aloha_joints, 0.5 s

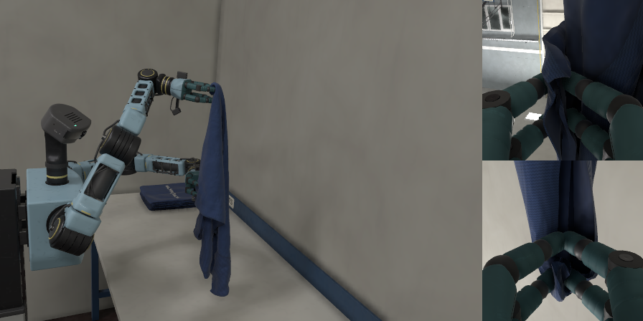R joints 151 -4 -101 51 -122 103 155, 513 -100 1571, 77 -63 -8, 63 77 1, 0, tips 19 -4 131, 19 5 132, -19 7 131, -19 -9 133. L joints 95 25 -88 76 -1 53 7, 490 -105 1252, -24 -97 0, 97 -24 -1, 0, tips 18 5 132, 19 -11 133, -19 -7 132, -19 8 132. Torso joints 712. Base. Camera -16 -1368 1750, 44 85 -27, 90 -44 9
[1.664, 0.439, -1.536, 1.331, -0.012, 0.925, 0.124, 0.00, 0.018, 0.005, 0.132, 0.019, -0.011, 0.133, -0.019, -0.007, 0.132, -0.019, 0.008, 0.132, 2.637, -0.070, -1.760, 0.883, -2.134, 1.798, 2.703, 0.00, 0.019, -0.004, 0.131, 0.019, 0.005, 0.132, -0.019, 0.007, 0.131, -0.019, -0.009, 0.133, 0.712, 0.000, 0.000, 0.000]

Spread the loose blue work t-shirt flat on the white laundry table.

[1.664, 0.428, -1.536, 1.318, -0.013, 0.926, 0.123, 0.00, 0.018, -0.023, 0.113, 0.019, 0.031, 0.102, -0.019, 0.031, 0.102, -0.019, -0.031, 0.103, 2.638, -0.069, -1.760, 0.884, -2.135, 1.799, 2.703, 0.00, 0.019, 0.023, 0.114, 0.019, -0.033, 0.101, -0.019, -0.031, 0.102, -0.019, 0.032, 0.102, 0.712, 0.000, 0.000, 0.000]
